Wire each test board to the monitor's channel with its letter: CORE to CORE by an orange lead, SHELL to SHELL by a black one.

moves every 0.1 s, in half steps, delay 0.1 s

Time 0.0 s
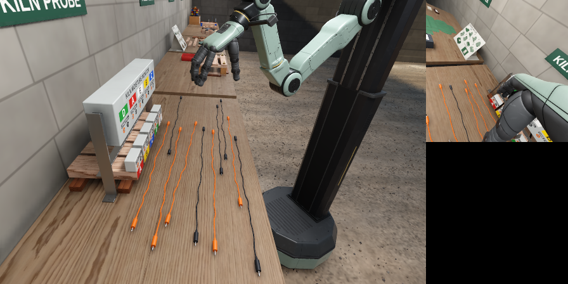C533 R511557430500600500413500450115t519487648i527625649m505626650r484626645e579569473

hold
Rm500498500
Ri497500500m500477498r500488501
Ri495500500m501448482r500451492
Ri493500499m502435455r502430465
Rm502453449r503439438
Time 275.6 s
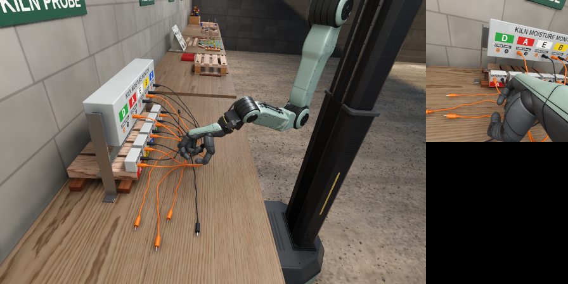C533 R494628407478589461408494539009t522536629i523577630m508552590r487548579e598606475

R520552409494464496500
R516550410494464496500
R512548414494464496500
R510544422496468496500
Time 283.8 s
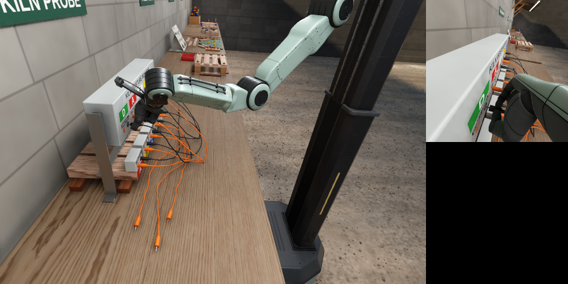C533 R442604427454589499507505600001t522541629i525567631m508554576r487552568e542572441

Rt502512495i502489494
R496500502i502488494
R496500502t503514494i503487493
hold
Rt503516492i503485491
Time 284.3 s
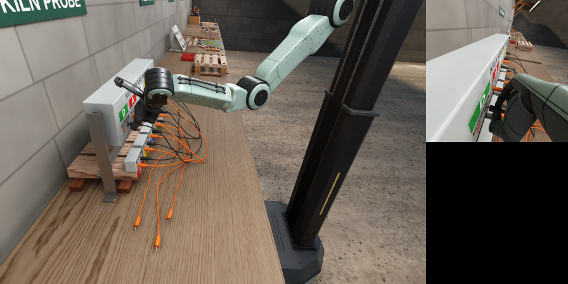C533 R442604427454589499507504600000t523542629i527567631m508554576r487552568e541572441

R494500498t503519490i500482488
R492500498t503518490
R492500502i504483489
R492498502t504521488i504480487
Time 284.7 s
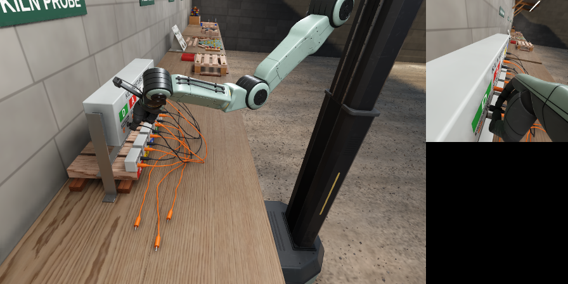C533 R441604427454589499507504600000t522542629i525567631m508554576r487552568e541571441

R492500502t505523486i505478485
Rt505525484i505476483
Rt505525485
hold
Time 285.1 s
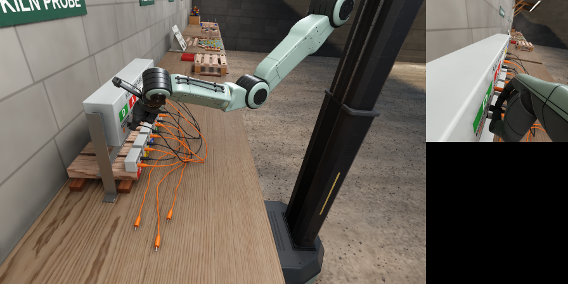C533 R441604427454589499507504600000t522542629i525567631m508554576r487552568e540570441

Ri505476483
hold
Rt504519489i504481488
Rt501507497i501493497
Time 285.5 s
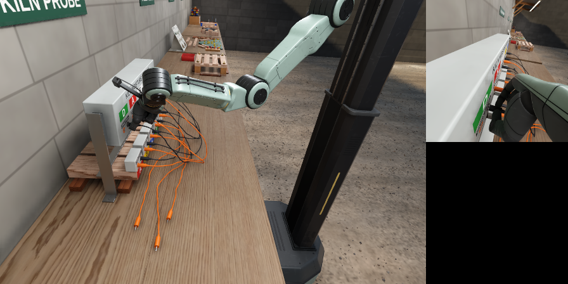C533 R441604427454589499507504600000t522542629i525567631m508554576r487552568e540570441

R492500502t500499500i501500500
Ri500501500
R496502500t501499500
R510504500t501499500i500501500
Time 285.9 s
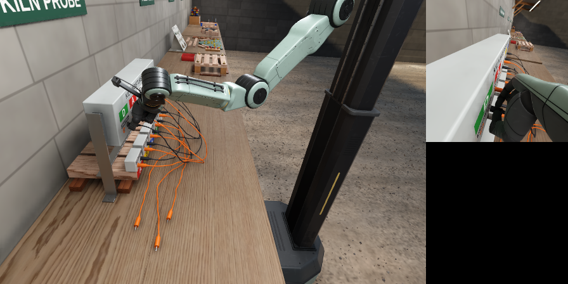C533 R440604427454589499507505600002t521540629i525568631m508554576r487552568e540570441

R526506501t501505499i500496498m499498513r500496512
R530506499t501514494i502488493m500498511r500497509
R528506499t502518492i503484491m500499504r500499504
Rt502518490i504484490m500500496r500500497
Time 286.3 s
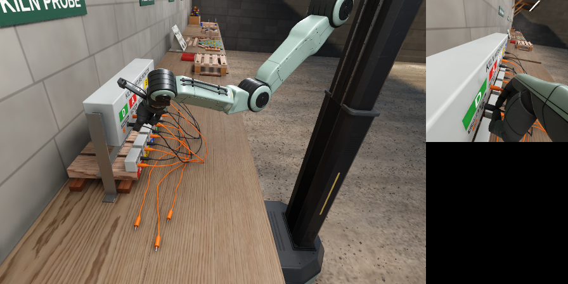C533 R445605427454589499507505600000t522543628i525566630m508552586r487549576e543573441

R504502500500502498500t502514492i503488493m500500496r500500497
R500498500t502516491i503486492m500500496r500501497
R498498502t501512494i502489495m500500496r500501497
R494496502t501508496i501492497r500501497
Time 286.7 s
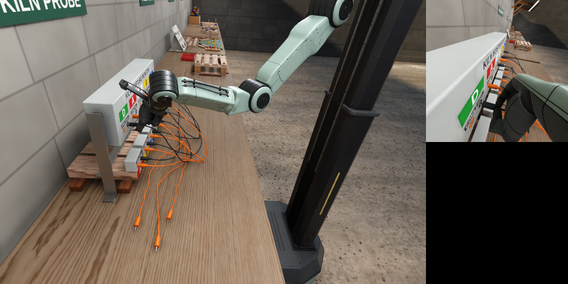C533 R446605427455589499508505600000t522545628i525565629m508552580r487550572e544574441

R488496500t502509496m500500497r500501497
R484498500t502510495i502490495m500501498r500501497
R482500500t503513494i503488494
R480500497t503515492i503486492m500501499r500501498
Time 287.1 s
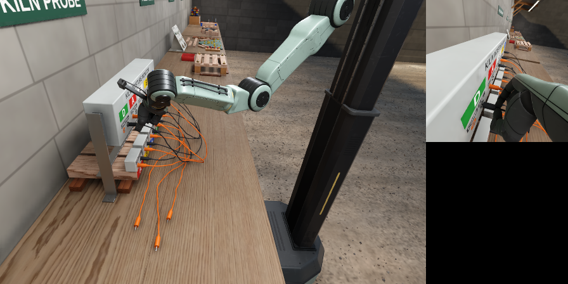C533 R444605427455589500508504600000t521545628i525565630m508553577r487551568e543573441

R478500497t503517491i501484490m500501499
R470496493t503519489i498483489
R472500495t505520489i503481488
R474498497
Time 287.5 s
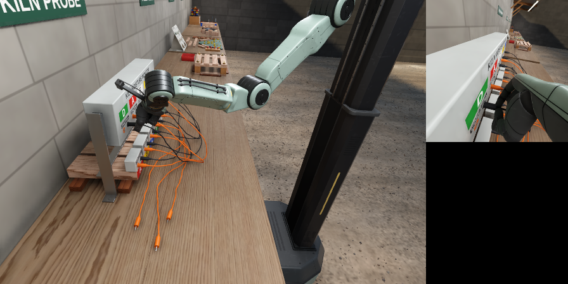C533 R443605427455589500509504600000t519547627i525565629m508554576r487552567e541571440

hold
hold
R482498498t506516491i503483490m500500501r500500501
R488498498t505506496i501494496m500499506r500498505
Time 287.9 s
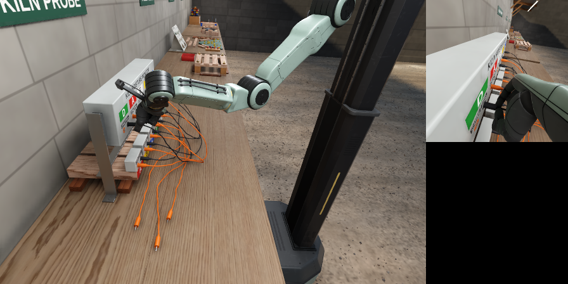C533 R443605427454589500509504600000t519547627i525565629m508554576r487552567e541571440

R494500498t504494501i499507500m500501509r500495509
R500500500t503489502i498511501m500499511r500498508
R502496500t503489503i498512502r500499507
R506492500t501492501m500499505r500501505
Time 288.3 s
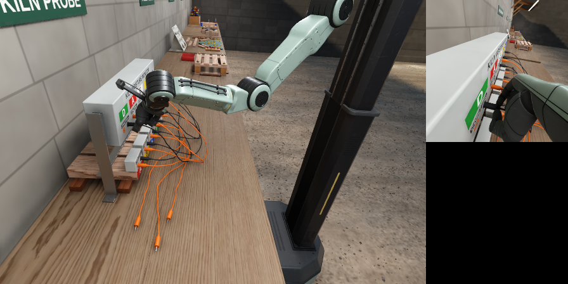C533 R443605427454589500508505600005t522539628i524573630m508553586r487548576e542572441

R508488500t500498500i500502500
R510490500500498500500
R516488496500496500500
R522486493500492500500t500501500i500499500
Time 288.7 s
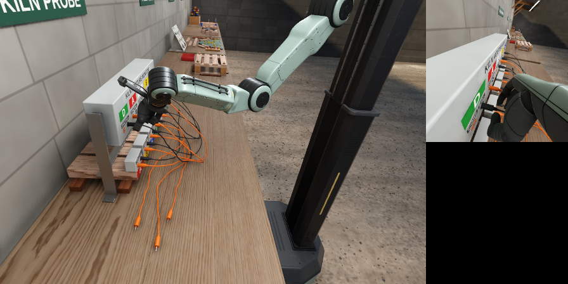C533 R445603427454589499507505600011t522535629i524577630m508553589r487549580e543573441

R532488485500482500500
R541492479502474502500
R547498475502470502500
R549502471500468502500
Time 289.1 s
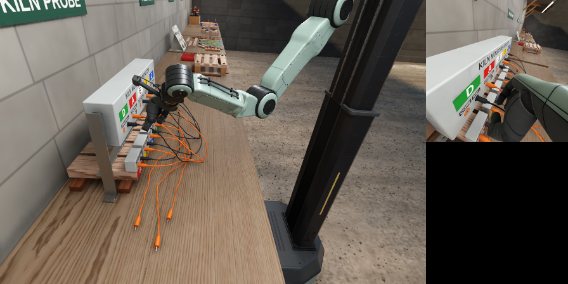C533 R453601422454589492491504600010t522536629i524577630m508553589r487549580e550580442

R549508469500466502500
R549510469500464500500
R549512469500464500500
R549514471500464502500
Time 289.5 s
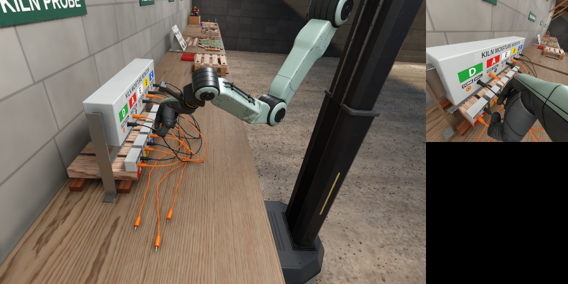C533 R464602415457588480465504594009t522536629i524577630m508553589r487549580e562589446

R549518471500464502500
R545520469500464500500
R541526469500466500500
R537530469500466502500
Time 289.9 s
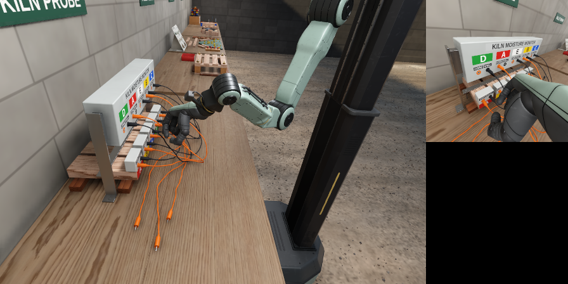C533 R475606408463588470441503581009t522536629i524577630m508553589r487549580e573596452

R533534469500464502500
R529540469498464500500
R523546469498464500500
R517550468500464502500
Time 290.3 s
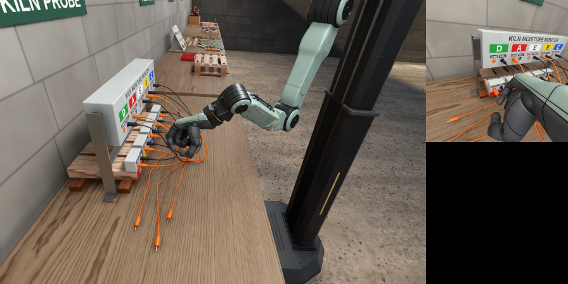C533 R482615400472588461421503562009t522536629i524577630m508553589r487549580e581601459

R509558468500464502500
R501564468498464502500
R491572470498466502500
R483576470500466502500
